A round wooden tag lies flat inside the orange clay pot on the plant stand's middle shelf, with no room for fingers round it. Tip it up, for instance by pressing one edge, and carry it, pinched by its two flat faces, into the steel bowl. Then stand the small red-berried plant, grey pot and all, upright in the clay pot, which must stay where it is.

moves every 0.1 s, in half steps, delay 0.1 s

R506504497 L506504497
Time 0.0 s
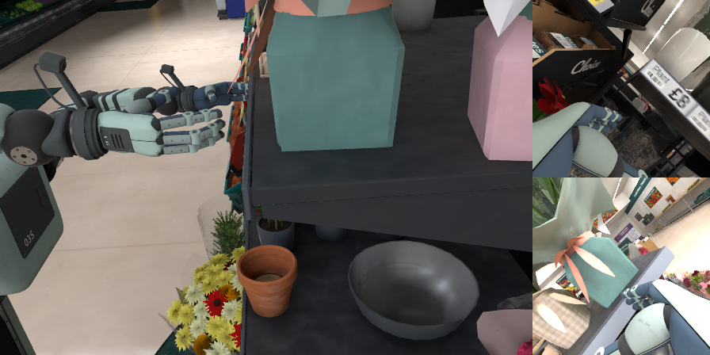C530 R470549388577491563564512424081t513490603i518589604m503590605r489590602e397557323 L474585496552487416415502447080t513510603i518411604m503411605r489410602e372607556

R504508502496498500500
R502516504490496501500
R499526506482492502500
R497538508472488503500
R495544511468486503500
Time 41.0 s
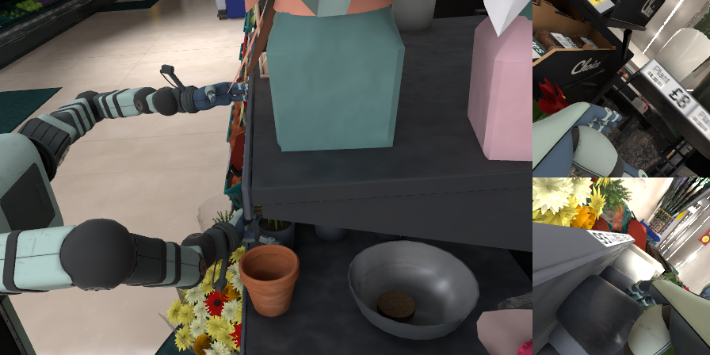C530 R492644452594524524476497597081t513479598i517597600m503597601r490598598e442590364 L474585496552487416415501447080t513510603i518411604m503411605r489410602e371607556

Rt500501500i500501500m500501500
Rt500495498
Rt500492497i500503499m500500501r500497502
Rt500501502i500495503m500494504r500493504
Rt500507504i500491505m500490504r500490504
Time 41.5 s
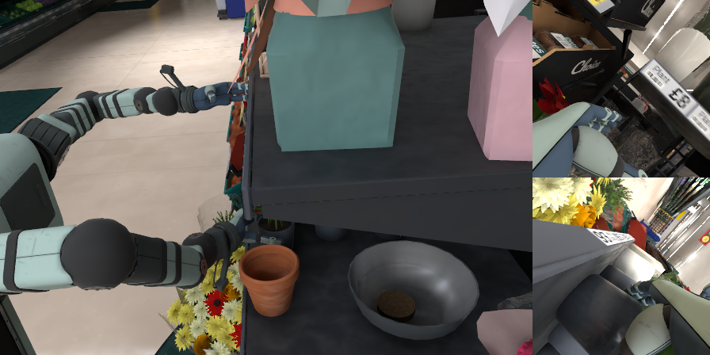C530 R492644452594524524476497597081t513484600i517595601m503596602r490597598e442590364 L474585496552487416415501447080t513510603i518411604m503411605r489410602e371607556

Rt500510504i500489503m500489502r500489503
Rt500511503i500488502m500488501r500489501
Rt500510501i500495501m500489500r500490500
Rt500496499i500505499m500489500r500490500
Rt500499500i500501500m500499500r500496500
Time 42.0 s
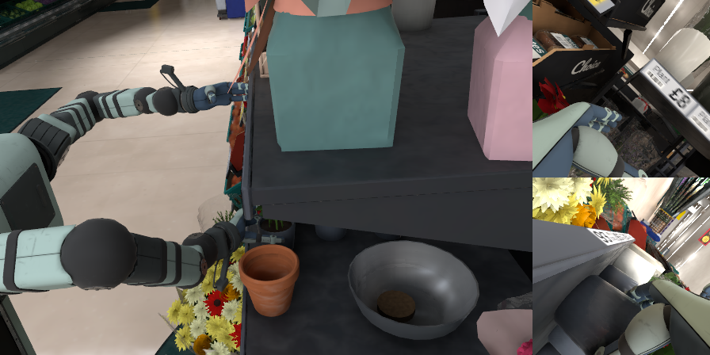C530 R492644452594524524476497597074t513494604i517581606m503580605r490581602e442590364 L474585496552487416415501447080t513510603i518411604m503411605r489410602e371607556

Rt500514502i500491501m500496500
Rt501533502i500481502m500495500r500501500
Rt501535501i500482501m500492499
Rt501534501i499481500m500485499
Rt501534500i499479499m500484498r500496500
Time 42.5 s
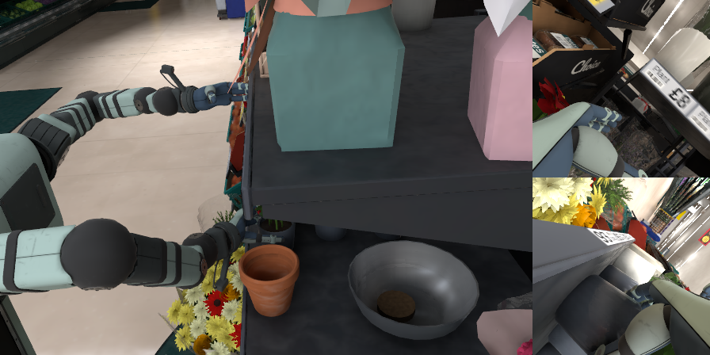C530 R492644452594524524476497597070t513497605i518579606m503580605r490577602e442590364 L474585496552487416415501447080t513510603i518411604m503411605r489410602e372607556

Ri499478499
hold
hold
R504482498
R504460498
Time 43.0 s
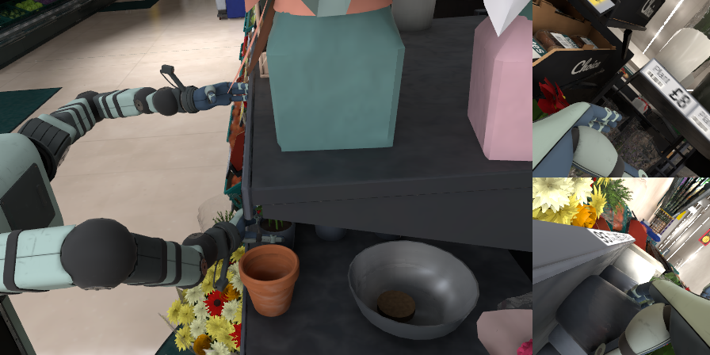C530 R492644452594524524476497597070t513497605i517579606m503580605r490573602e442590364 L474585496552487416415501447080t513510603i518411604m503411605r489410602e371607556

R502436496e482442478
R499422494t498533500e475432472
R501414492e471428475
R501414490e467428475
R500420480
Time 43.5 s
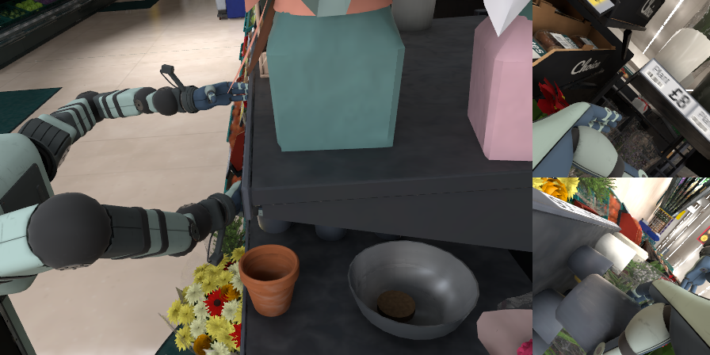C530 R491625451594524524476497597070t515497605i517579606m503580605r490573602e438577360 L474585496552487416415502447080t513510603i518411604m503411605r489410602e371607556

R500428464
R499454438
R499482414t497533500m501485499
R500500403e455498414
R500508403500502502500e451506415
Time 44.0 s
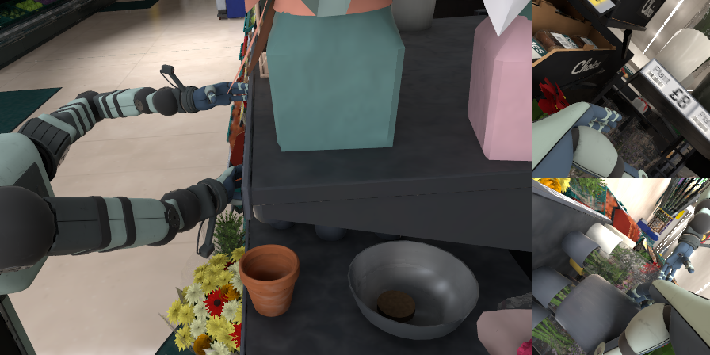C530 R490612436594524524476497597070t514497605i517579606m503580605r490573602e429567348 L474585496552487416415501447080t513510603i518411604m503411605r489410602e371607556

R498510406
R497510410
R498508426
R500506446
R503504470
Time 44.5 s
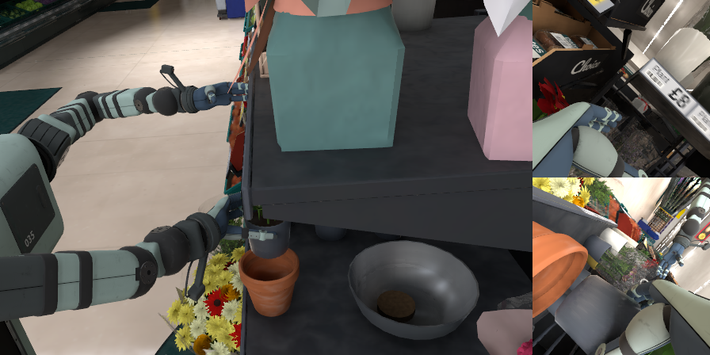C530 R488614413594524524476496597070t513497605i518579606m504580606r490573602e418571329 L474585496552487416415502447080t513510603i518411604m503411605r489410602e371607556

hold
hold
hold
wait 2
R504502498
R506502497
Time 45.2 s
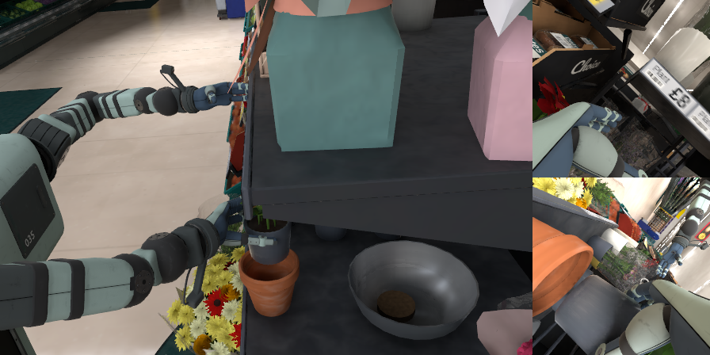C530 R488614411594525524476496597070t513497605i518579606m504580606r490573602e416571326 L474585496552487416415501447080t513510603i518411604m503411605r489410602e371607556

hold
hold
hold
R496520498
R492538499
R496554498
